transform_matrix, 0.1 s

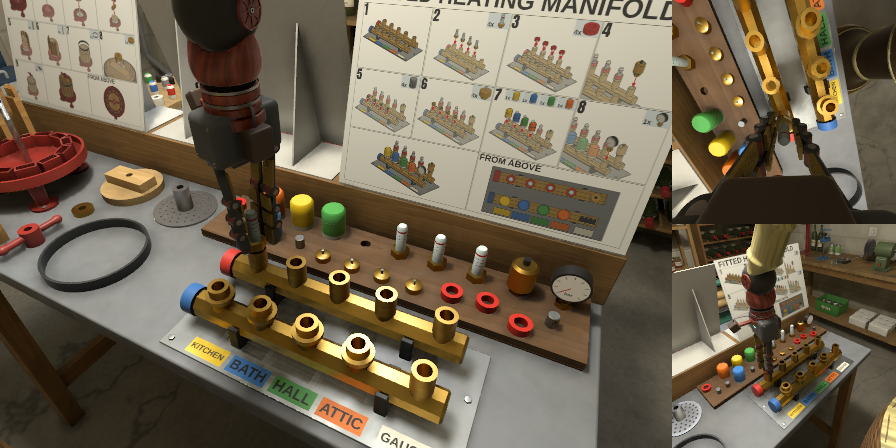R 511 -124 964, 0 0 -100, -85 53 0, 25. Base. Camera 86 -332 1322, 78 17 -60, 21 -98 -2
matrix: -0.526 -0.850 0.003 0.511 -0.850 0.526 0.002 -0.124 -0.004 -0.002 -1.000 0.964; gripper: 0.025
base: 0.000 0.000 0.000

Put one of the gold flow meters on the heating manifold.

matrix: -0.839 -0.544 0.003 0.511 -0.544 0.839 0.000 -0.124 -0.003 -0.001 -1.000 0.963; gripper: 0.036
